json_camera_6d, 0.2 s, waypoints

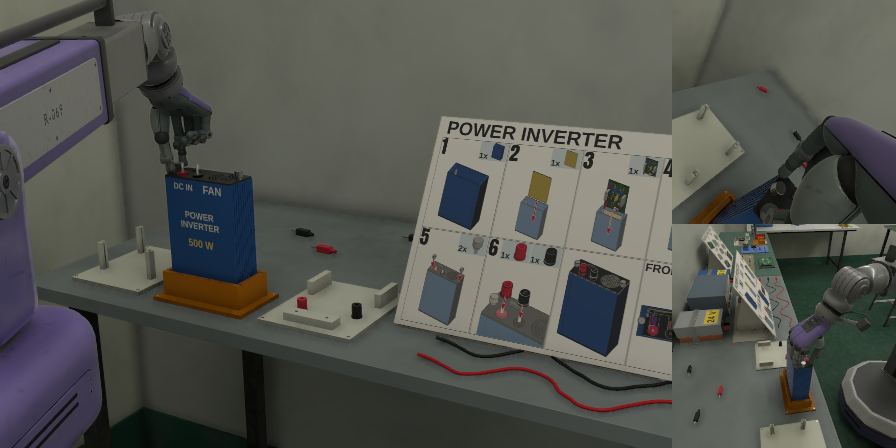R -247 -97 1433, 2 96 29, 28 -29 92, 13, tips 15 25 122, 15 70 123, 7 36 86, -9 31 79, -18 32 70. Base. Camera 535, -2 -96 -29
{"arm": {"position": [-0.247, -0.097, 1.433], "rotation": [-0.960, -0.061, 0.275, 0.281, -0.288, 0.916], "gripper": 0.013, "thumb": [0.015, 0.025, 0.122], "index": [0.015, 0.070, 0.123], "middle": [0.007, 0.036, 0.086], "ring": [-0.009, 0.031, 0.079], "little": [-0.018, 0.032, 0.070]}, "base": [0.000, 0.000, 0.000]}

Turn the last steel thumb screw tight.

{"arm": {"position": [-0.246, -0.097, 1.433], "rotation": [-0.961, -0.061, 0.269, 0.275, -0.287, 0.918], "gripper": 0.008, "thumb": [0.015, 0.029, 0.122], "index": [0.015, 0.067, 0.123], "middle": [0.007, 0.036, 0.087], "ring": [-0.009, 0.031, 0.078], "little": [-0.018, 0.033, 0.071]}, "base": [0.000, 0.000, 0.000]}
